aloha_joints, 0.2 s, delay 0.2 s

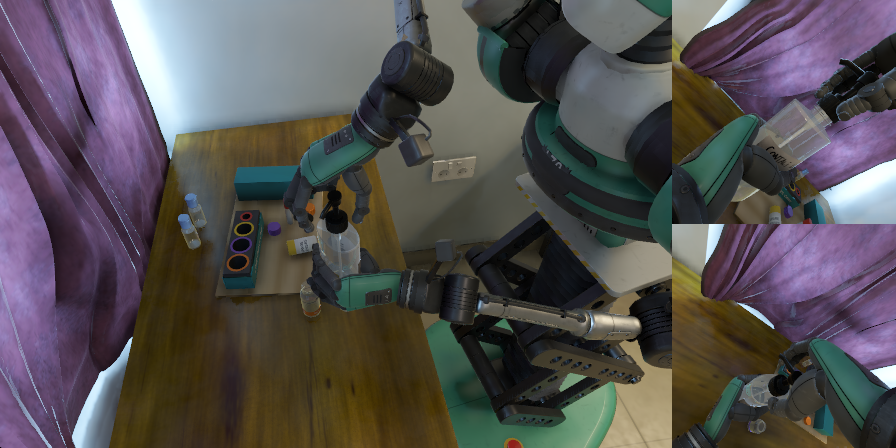R joints 146 21 -118 115 90 -70 101, 457 -12 1060, 1 0 -100, 98 -20 1, 52, tips 15 13 124, 24 80 126, 6 81 125, -10 40 66, -22 39 59. L joints -8 -2 -23 121 28 -19 55, 470 -52 954, 38 -92 1, -92 -38 -2, 10, tips 15 -24 123, 21 -53 124, 4 -45 122, -13 -50 121, -28 -80 109. Torso joints 238. Base. Camera 548 428 1508, -15 -68 -72, -96 27 -6
[-0.137, -0.039, -0.398, 2.104, 0.495, -0.338, 0.958, 0.11, 0.015, -0.024, 0.123, 0.021, -0.053, 0.124, 0.004, -0.045, 0.122, -0.013, -0.050, 0.121, -0.028, -0.080, 0.109, 2.552, 0.360, -2.068, 2.013, 1.569, -1.230, 1.763, 0.54, 0.015, 0.013, 0.124, 0.024, 0.080, 0.126, 0.006, 0.081, 0.125, -0.010, 0.040, 0.066, -0.022, 0.039, 0.059, 0.238, 0.000, 0.000, 0.000]

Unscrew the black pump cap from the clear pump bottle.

[-0.137, -0.040, -0.398, 2.106, 0.493, -0.342, 0.958, 0.00, 0.018, -0.041, 0.120, 0.020, -0.040, 0.119, 0.004, -0.042, 0.120, -0.012, -0.049, 0.121, -0.028, -0.080, 0.109, 2.542, 0.338, -2.063, 1.989, 1.602, -1.258, 1.728, 0.44, 0.015, 0.018, 0.124, 0.024, 0.075, 0.126, 0.006, 0.076, 0.125, -0.010, 0.040, 0.066, -0.021, 0.039, 0.060, 0.238, 0.000, 0.000, 0.000]
